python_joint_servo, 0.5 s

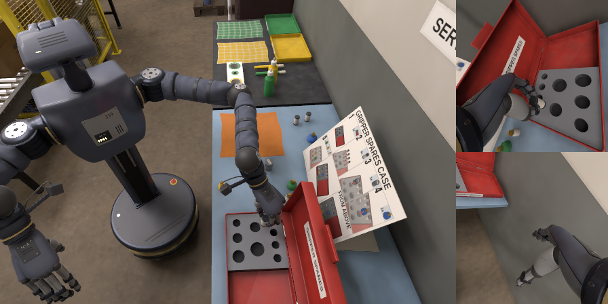R joints 83 58 -55 117 69 -96 51, 514 -250 239, 0 0 -100, 100 0 0, 96, tips 15 -12 123, 21 106 124, 4 106 125, -13 107 122, -28 104 102. L joints 85 45 -81 84 60 -68 47, 676 262 109, 0 -1 -100, -100 -8 0, 16, tips 16 -32 124, 23 -63 125, 6 -63 126, -10 -43 56, -22 -42 51. Torso joints 618. Base. Camera 897 -18 880, -52 35 -78, 60 80 -4
right.servo_j([1.456, 1.004, -0.963, 2.044, 1.201, -1.683, 0.897])
right.gripper.move(0.096)
right.move_thumb(0.015, -0.012, 0.123)
right.move_index(0.021, 0.106, 0.124)
right.move_middle(0.004, 0.106, 0.125)
right.move_ring(-0.013, 0.107, 0.122)
right.move_little(-0.028, 0.104, 0.102)
left.servo_j([1.483, 0.786, -1.416, 1.458, 1.052, -1.187, 0.813])
left.gripper.move(0.016)
left.move_thumb(0.016, -0.032, 0.124)
left.move_index(0.023, -0.063, 0.125)
left.move_middle(0.006, -0.063, 0.126)
left.move_ring(-0.010, -0.043, 0.056)
left.move_little(-0.022, -0.042, 0.051)
torso.move(0.618)
base.move(0.000, 0.000, 0.000)

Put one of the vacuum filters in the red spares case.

right.servo_j([1.457, 1.003, -0.963, 2.045, 1.202, -1.685, 0.899])
left.servo_j([1.485, 0.443, -1.378, 0.877, 1.093, -1.069, 0.549])
left.gripper.move(0.001)
left.move_thumb(0.017, -0.049, 0.118)
left.move_index(0.022, -0.055, 0.122)
left.move_middle(0.006, -0.054, 0.121)
left.move_ring(-0.010, -0.043, 0.055)
base.move(0.000, 0.000, -0.001)
